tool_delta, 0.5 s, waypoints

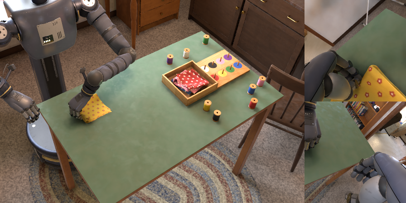R -461 1138 901, 8 100 -3, 94 -9 -32, 29, tips 15 25 124, 21 69 125, 4 69 125, -13 70 121, -27 72 110. L -298 1294 1045, 3 100 2, 84 -4 55, 0, tips 15 -51 119, 21 -55 124, 4 -54 123, -13 -53 122, -28 -55 110. Base. Camera 1310, 3 75 66, 100 -4 0

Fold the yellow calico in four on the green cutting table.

R500500500500500500499t500500500i500501499m500500500r500500500l500500500 L499502487t504484492i499514494m500505498r500501500l500501500 B500500500
